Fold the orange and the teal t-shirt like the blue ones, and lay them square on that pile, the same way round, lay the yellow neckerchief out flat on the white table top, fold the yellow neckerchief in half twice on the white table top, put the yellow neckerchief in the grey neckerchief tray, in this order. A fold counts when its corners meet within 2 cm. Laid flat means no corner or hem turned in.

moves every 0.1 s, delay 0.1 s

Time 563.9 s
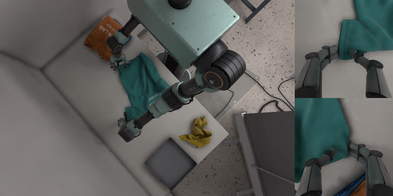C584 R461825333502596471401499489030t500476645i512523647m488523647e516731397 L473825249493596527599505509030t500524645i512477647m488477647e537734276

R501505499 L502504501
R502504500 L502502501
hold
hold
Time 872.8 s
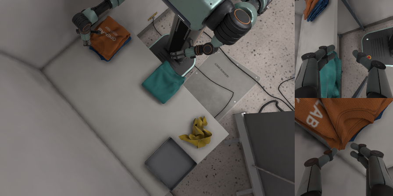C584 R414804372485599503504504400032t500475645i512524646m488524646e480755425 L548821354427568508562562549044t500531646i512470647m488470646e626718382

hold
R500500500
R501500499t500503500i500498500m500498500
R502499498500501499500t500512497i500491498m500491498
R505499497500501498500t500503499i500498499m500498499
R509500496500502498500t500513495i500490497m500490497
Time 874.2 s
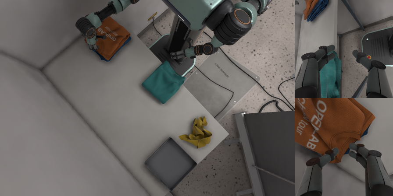C584 R427805366499600503491503400025t500479646i512520646m488520646e485757418 L548821354427568508562562549044t500531646i512470647m488470646e626718382

R519503491498505495500
R519505491498504496500
R518506492498504497500
R517507492497504497500
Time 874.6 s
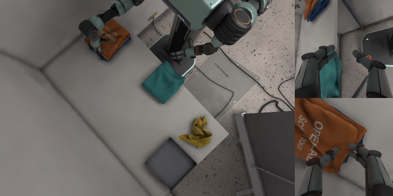C584 R435807362506600501485501401025t500479646i512520646m488520646e489757415 L548821354427568508562562549044t500531646i512470647m488470646e626718382

R515509492497504496500
R513512494497504496500
R509514496497504497500
R504514499498502498500
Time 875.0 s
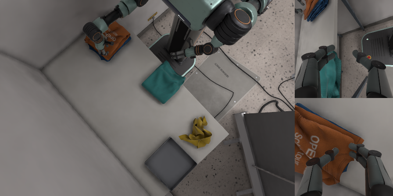C584 R441811359511599496479499402025t500479646i512520646m488520646e493757414 L548821354427568508562562549044t500531646i512470647m488470646e626718382

R501511500
R500507500
hold
R500501500
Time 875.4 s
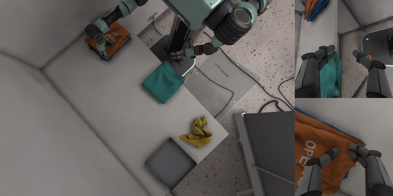C584 R442815358513599494477497403025t500479646i512520646m488520646e493757415 L548821354427568508562562549044t500531646i512470647m488470646e626718382

R500501500
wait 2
Rt500505500i500496500m500496500
R500500500
Ri500496500m500496500
Rt500505500i500496500m500495500
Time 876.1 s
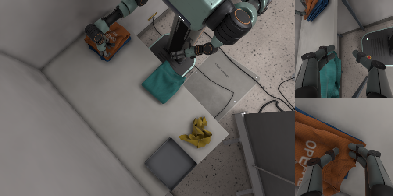C584 R442816359513599495477498403020t500481646i512518646m488519646e493757415 L549821354427568508562562549044t500531646i512470647m488470646e626718382

Rt500505500i500496500
Rt500505500i500496500m500495500
Rt500506500i500495500m500495500
Rt500506500i500495500m500495500
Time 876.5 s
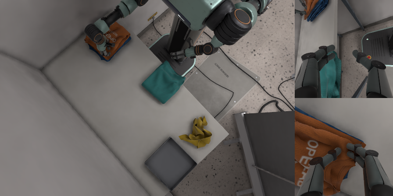C584 R442816358513599495478498403012t500485646i512514646m488514647e493757415 L548821354427568508562562549044t500531646i512470647m488470646e626718382

Rt500506500i500495500m500495500
Rt500506500i500495500m500495500
Rt500506499i500495500m500494500
Rt500507499i500495500m500494499
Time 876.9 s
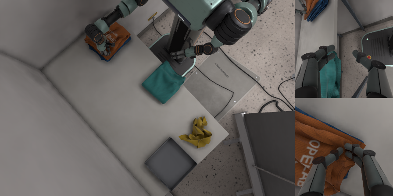C584 R442816358513599494478497403002t500490646i512509647m488510647e493757415 L548821354427568508562562549044t500531646i512470647m488470646e626718382

Rt500502499i500494500m500493499
Ri500493499m500493499
Ri500493499m500493499
Rt500508496i500494497m500495497
Rt500520490i500486493m500487493
Rt500530483i500478488m500479488
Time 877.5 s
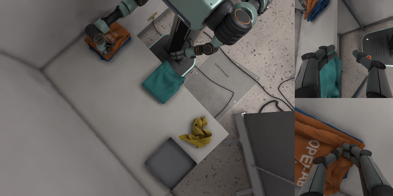C584 R442815358513599494478497403000t500490647i512505648m488506648e493757415 L548821353427568508562562549044t500531646i512470647m488470646e626718382

Rt500532480i500475486m500476487
Rm500478488
R500500501
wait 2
R501501501
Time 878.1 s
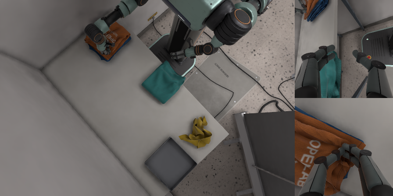C584 R442816359513599494478497403000t500494646i512503647m488503646e493757415 L548821354427568508562562549044t500531646i512470647m488470646e626718382

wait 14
R500499501
R500498501
R500496500
R500494499
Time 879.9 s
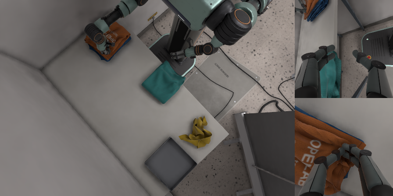C584 R442815359513599494478497403000t500494645i512503647m488502646e493757415 L548821354427568508562562549044t500531646i512470647m488470646e626718382

R499493496
R499494494
R499496493i500478487m500483490
R499498492
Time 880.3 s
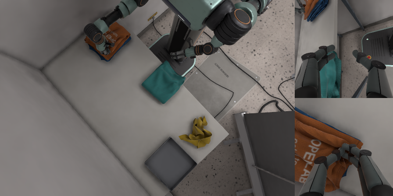C584 R442813357513599494478497403000t500494645i512503647m488499645e493757414 L548821354427568508562562549044t500531646i512470647m488470646e626718382

R499498492
R499499493
R499499493
R499499492
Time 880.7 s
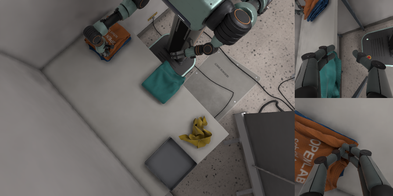C584 R442812354513599495478498403000t500494645i512503647m488499645e493757411 L548821354427568508562562549044t500531646i512470647m488470646e626718382

R500499494
R500499496
hold
hold
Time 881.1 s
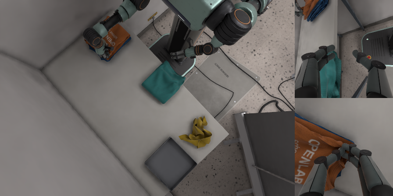C584 R441812352513599494478497403000t500494645i512503647m488499645e492757409 L548821353427568508562562549044t500531646i512470647m488470646e626718382

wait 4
R500499499
R500499498
R500498495
R500498494
R501499494
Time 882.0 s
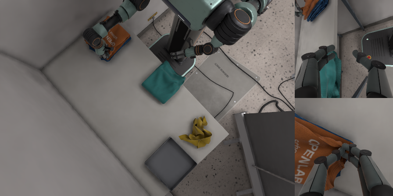C584 R441812351513599495478498403000t500494645i512503647m488499645e492756408 L548821354427568508562562549044t500531646i512470647m488470646e626718382

R501501496
R501502500
R500504504
R500505506
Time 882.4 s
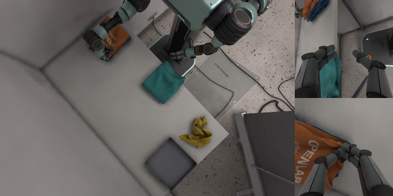C584 R441812349513599494478497403000t500494645i512503647m488499645e492756406 L548821353427568508562562549044t500531646i512470647m488470646e626718382

R500505506
R501503504
R501502503
hold
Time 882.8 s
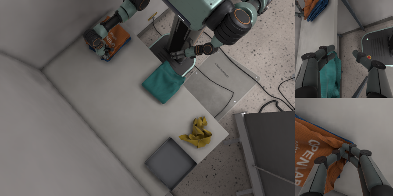C584 R441814351513599494478497403000t500494645i512503647m488499645e492757408 L548821354427568508562562549044t500531646i512470647m488470646e626718382

hold
R500500500
hold
Rt500528482m500484490
R500500500t500518488i500487491m500492494
R500501499t500499497i500504498m500509500
Rt500485500i500516500m500520502
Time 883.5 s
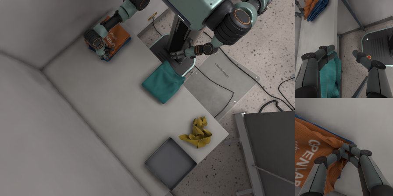C584 R441815352513599494478497403000t500495645i512504646m488500644e492757408 L548821353427568508562562549044t500531646i512470647m488470646e626718382

R500501498t500482501i500518500m500520502
Rt500482502i500517501m500517502
R500500498t500491501i500508501m500508501
Ri500502501
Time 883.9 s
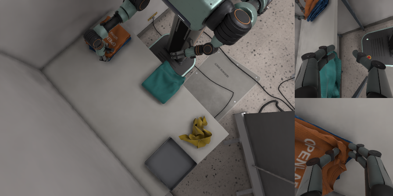C584 R441815351513599494478497403026t500478645i512521646m488520646e492756408 L548821353427568508562562549044t500531646i512470647m488470646e626718382

R500499499m500499500
R500499499t500505499i500496499m500496499
Rt500509497i500494498m500493498
Rt500511497i500493498m500493498
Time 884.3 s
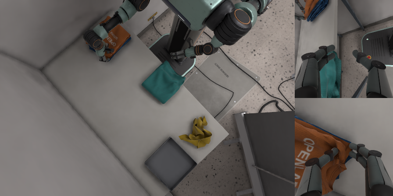C584 R441815350513599494478497403025t500478645i512520647m488519646e492756407 L548821354427568508562562549044t500531646i512470647m488470646e626718382

Rt500506499i500496499
R500498500t500501500m500498500
R500496500t500499501m500500501
R500492500t500498501i500501501
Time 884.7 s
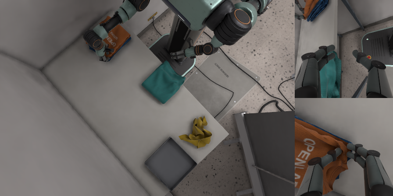C584 R441815350513599494478497403012t500485643i512516645m488514645e492756407 L548821354427568508562562549044t500531646i512470647m488470646e626718382

R500488500t500498501m500501501
R500485501t500498501
R500484504t500494502i500505501m500506501
R499484507
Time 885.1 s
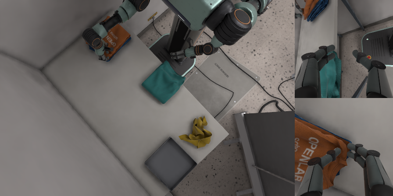C584 R441810350513599494478497403016t500483644i512517646m488515646e492756407 L548821353427568508562562549044t500531646i512470647m488470646e626718382

R499486508
R499491506t500498500
hold
hold
